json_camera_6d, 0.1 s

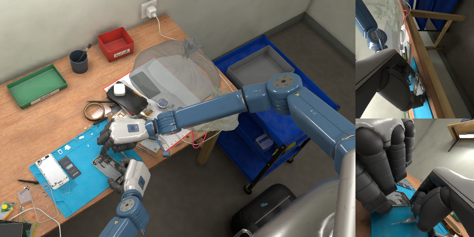R -281 127 1417, -68 49 55, -71 -22 -67, 0, tips 30 63 114, 24 72 178, 9 62 105, -15 57 94, -32 55 85. L -216 206 1380, -67 -10 74, -61 64 -47, 39, tips 19 -24 176, 21 -105 178, 9 -62 94, -14 -59 85, -30 -58 76. Camera 1323, 13 -51 -85
{"right": {"position": [-0.281, 0.127, 1.417], "rotation": [0.208, 0.846, -0.492, -0.706, -0.219, -0.674], "gripper": 0.000, "thumb": [0.030, 0.063, 0.114], "index": [0.024, 0.072, 0.178], "middle": [0.009, 0.062, 0.105], "ring": [-0.015, 0.057, 0.094], "little": [-0.032, 0.055, 0.085]}, "left": {"position": [-0.216, 0.206, 1.380], "rotation": [0.424, 0.764, 0.486, -0.609, 0.638, -0.471], "gripper": 0.039, "thumb": [0.019, -0.024, 0.176], "index": [0.021, -0.105, 0.178], "middle": [0.009, -0.062, 0.094], "ring": [-0.014, -0.059, 0.085], "little": [-0.030, -0.058, 0.076]}}

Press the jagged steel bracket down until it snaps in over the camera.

{"right": {"position": [-0.282, 0.127, 1.416], "rotation": [0.208, 0.845, -0.492, -0.708, -0.217, -0.672], "gripper": 0.000, "thumb": [0.030, 0.063, 0.114], "index": [0.024, 0.070, 0.177], "middle": [0.009, 0.062, 0.105], "ring": [-0.015, 0.057, 0.094], "little": [-0.032, 0.055, 0.085]}, "left": {"position": [-0.216, 0.208, 1.382], "rotation": [0.426, 0.765, 0.483, -0.609, 0.637, -0.472], "gripper": 0.024, "thumb": [0.021, -0.030, 0.176], "index": [0.022, -0.099, 0.177], "middle": [0.009, -0.062, 0.094], "ring": [-0.015, -0.059, 0.084], "little": [-0.030, -0.058, 0.076]}}
